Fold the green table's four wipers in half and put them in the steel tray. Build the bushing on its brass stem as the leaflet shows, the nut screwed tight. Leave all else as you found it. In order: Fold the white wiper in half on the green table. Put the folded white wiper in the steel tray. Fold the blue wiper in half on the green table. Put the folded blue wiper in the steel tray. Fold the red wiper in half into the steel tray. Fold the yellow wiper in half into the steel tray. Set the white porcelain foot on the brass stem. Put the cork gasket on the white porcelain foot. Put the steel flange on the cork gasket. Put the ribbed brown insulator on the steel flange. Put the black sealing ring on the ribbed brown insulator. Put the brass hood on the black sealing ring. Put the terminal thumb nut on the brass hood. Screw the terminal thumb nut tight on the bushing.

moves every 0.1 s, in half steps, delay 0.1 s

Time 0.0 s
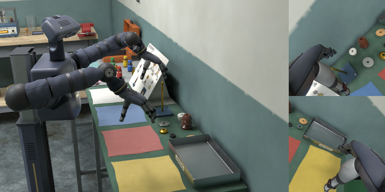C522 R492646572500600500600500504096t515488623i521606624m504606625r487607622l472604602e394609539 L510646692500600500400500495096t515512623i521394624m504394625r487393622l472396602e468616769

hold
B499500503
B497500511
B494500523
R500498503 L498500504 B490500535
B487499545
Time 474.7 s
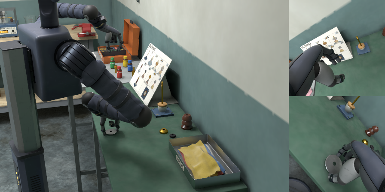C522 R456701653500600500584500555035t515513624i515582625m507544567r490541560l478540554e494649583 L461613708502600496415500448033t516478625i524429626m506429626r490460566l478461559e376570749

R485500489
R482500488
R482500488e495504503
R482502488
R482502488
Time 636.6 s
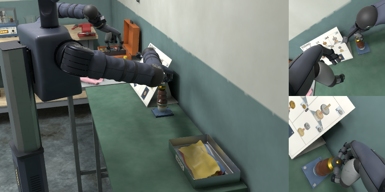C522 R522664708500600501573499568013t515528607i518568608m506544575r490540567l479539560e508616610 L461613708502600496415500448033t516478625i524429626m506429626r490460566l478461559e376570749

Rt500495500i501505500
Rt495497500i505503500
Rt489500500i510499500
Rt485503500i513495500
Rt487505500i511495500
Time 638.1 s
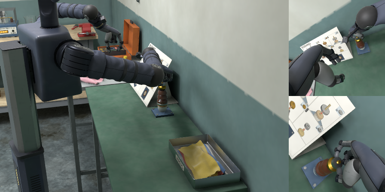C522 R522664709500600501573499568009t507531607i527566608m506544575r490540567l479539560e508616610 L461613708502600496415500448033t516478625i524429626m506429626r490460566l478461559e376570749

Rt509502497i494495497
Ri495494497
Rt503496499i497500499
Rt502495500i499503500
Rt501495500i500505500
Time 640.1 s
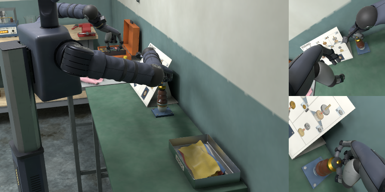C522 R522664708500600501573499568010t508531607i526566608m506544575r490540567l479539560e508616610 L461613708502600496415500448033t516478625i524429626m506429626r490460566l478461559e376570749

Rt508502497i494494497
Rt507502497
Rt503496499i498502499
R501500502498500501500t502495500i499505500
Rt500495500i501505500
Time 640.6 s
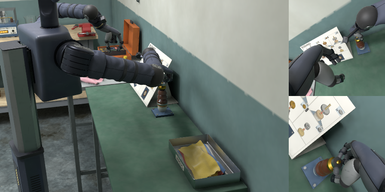C522 R522664709500600501573499569014t516527606i517568608m506544575r490540567l479539560e508616610 L461613708502600496415500448033t516478625i524429626m506429626r490460566l478461559e376570749

R500500500t495497500i506503500
Rt488500500i511498500
Rt485504500i514495500
Rt489505500i510494500
Rt496506500i504494500
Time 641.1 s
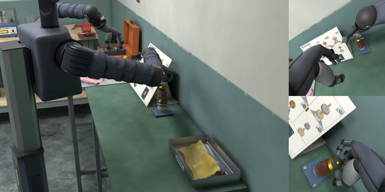C522 R522664709500600500573500569019t506524607i528570608m506544575r490540567l479539560e508616610 L461613708502600496415500448033t516478625i524429626m506429626r490460566l478461559e376570749

Rt502508499i498492499
Rt505509499i495492498
Rt506506499
Rt505503499
R500500500t506502499i496497498
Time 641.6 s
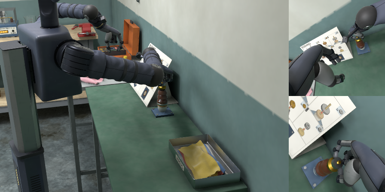C522 R522664709500600500573500569007t503532606i530563607m506544575r490540567l479539560e508616610 L461613708502600496415500448033t516478625i524429626m506429626r490460566l478461559e376570749

Rt507502499i495497498
Rt508501499i493498498
Rt509501498i493497497
Rt510501498i493496497
Rt510501498i494495497
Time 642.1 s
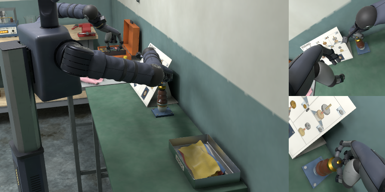C522 R522664709500600500573500569010t506531607i525567608m506544575r490540567l479539560e508616610 L461613708502600496415500448033t516478625i524429626m506429626r490460566l478461559e376570749

Rt510501497
Rt506496499i497500499
Rt505495499i500503499
Rt502494500i500505500
Rt498497500i504503500
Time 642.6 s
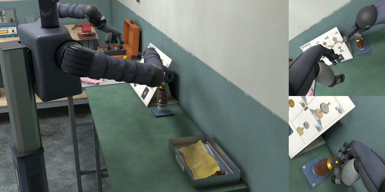C522 R523664708500600500573500569015t513526606i519569607m506544575r490540567l479539560e508616610 L461613708502600496414500448033t516478625i524429626m506429626r490460566l478461559e376570749

Rt492499500i508500500
Rt488502500i512496500
Rt488504500i510495500
Rt493506500i505494500
Rt500507499i500493499
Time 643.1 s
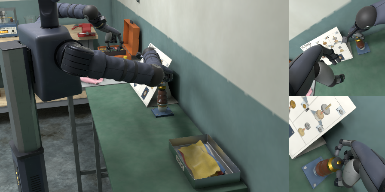C522 R522664709500600500573500569017t503525606i531569607m506544575r490540567l479539560e508616610 L461613708502600496415500448033t516478625i524429626m506429626r490460566l478461559e376570749

Rt505509499i496492498
Rt507506499i496493498
hold
Ri497496499
Rt504503499i496497498
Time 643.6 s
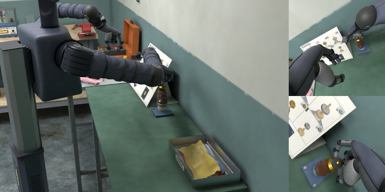C522 R522664709500600500573500569007t504531606i531562607m506544575r490540567l479539560e508616610 L461613708502600496415500448033t516478625i524429626m506429626r490460566l478461559e376570749

Rt505503499
Ri495497498
Rt506502499
Rt507501498i496496498
Ri496496498
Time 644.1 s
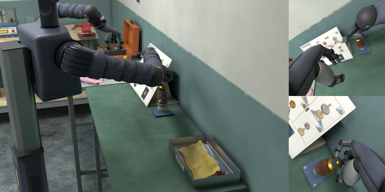C522 R522664709500600500573500569008t505532607i527565608m506544575r490540567l479539560e508616610 L461613708502600496415500448033t516478625i524429626m506429626r490460566l478461559e376570749

Rt505502498i497495498
Rt503499499i498498498
Rt502495500i501502499
Rt501493500i502504500
Rt501494500i500505500
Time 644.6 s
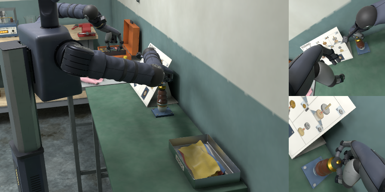C522 R522664709500600500573500569011t506529606i525566607m506544575r490540567l479539560e508616610 L461613708502600496415500448033t516478625i524429626m506429626r490460566l478461559e376570749

Rt504496500i497504500
Rt508498500i493503500
Rt509499500i492502500
Rt499500500i501500500
Rt501499500i498501500m500500499
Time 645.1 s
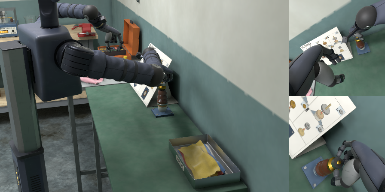C522 R522664709500600500573500569021t512523606i522572608m506544575r490540567l479539560e508616610 L461613708502600496415500448033t516478625i524429626m506429626r490460566l478461559e376570749

Rt502498500i497501500r500500499
Rt504500500i495500500
Rt503505500i498495500
Rt501505500
Rt501504500i501495500
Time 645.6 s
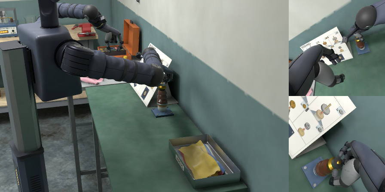C522 R522664709500600500573500569021t516522606i517572608m506544574r490540566l479539560e508616610 L461613708502600496415500448033t516478625i524429626m506429626r490460566l478461559e376570749

Rt500498500i500498500
Rt500500499i500498499l500500499
Rt500502499i500496498m500500497r500500497l500500497
hold
Rt500504499i501495499m500500497r500500497
Rt500504499m500500497r500500497l501500498
Ri501495499m500500497l501500498
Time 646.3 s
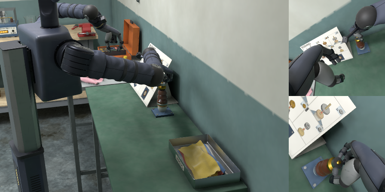C522 R522664709500600500573500568016t517525606i517568607m506544571r491540563l479539557e508616610 L461613708502600496415500448033t516478625i524429626m506429626r490460566l478461559e376570749

Rt500504499m500500497r499500497l500500498
Rm500500497r499500497l500500498
Rm500500497l500500498
Rm500500497r500501497l500501498
hold
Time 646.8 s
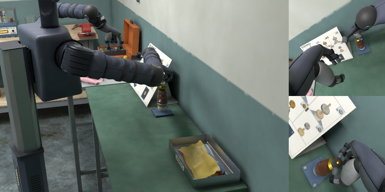C522 R522664709500600500573500568016t517525606i517568608m506544566r490540559l479540554e508616610 L461613708502600496415500448033t516478625i524429626m506429626r490460566l478461559e376570749

Rm500500497r500501498l500501498
hold
hold
Rm500501499r500501499l500501499
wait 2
Rt500504499m500500501r500500501l500500501
Rt500499500i500502500m500499502r500499502l500499502
Rt500497500i500505500m500499503r500499503
Rt497497500i504504500l501499502
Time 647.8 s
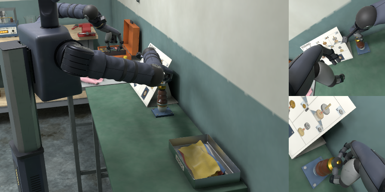C522 R522664709500600500573500568016t517525606i517568608m506545563r490541557l478541552e508616610 L461613708502600496415500448033t516478625i524429626m506429626r490460566l478461559e376570749

Rt491499500i509501500m500500503r500500502
Rt487502500i513497500r500500502l501500502
Rt487503500i511496500m500500502
Rt493505500i505495500r500500502
Rt500507499i499493499m500500501l500500501
